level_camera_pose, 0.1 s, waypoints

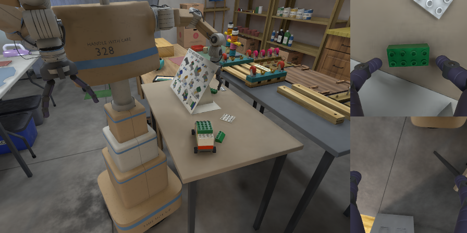R -334 297 539, 0 100 0, 82 0 57, 126, tips 0 -74 146, 0 74 147. L 239 563 1236, 0 100 0, 73 0 -68, 74, tips 0 46 145, 0 -45 146. Base. Camera 604, -2 54 84, 100 3 0
R416574385500600500582500557126t500500500i500500500 L560641559500600500573500432074t500500500i500500500 B500500500

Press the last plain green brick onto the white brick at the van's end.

L560644559500600500573500432068t500494500i500505500
